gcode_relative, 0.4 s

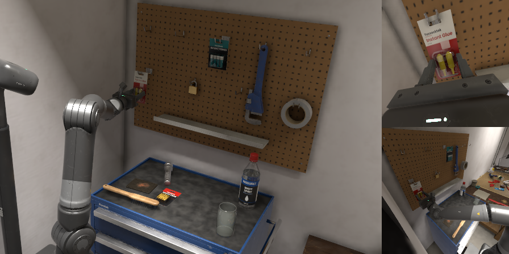R 676 185 379, 99 0 15, 0 -100 0, 53. Camera -724 -776 871, 84 40 -36, 46 -89 8

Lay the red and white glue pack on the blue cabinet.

G91 G1 X-23.5 Y-0.1 Z10.8 A0.0 B14.9 C-0.5 S49.1
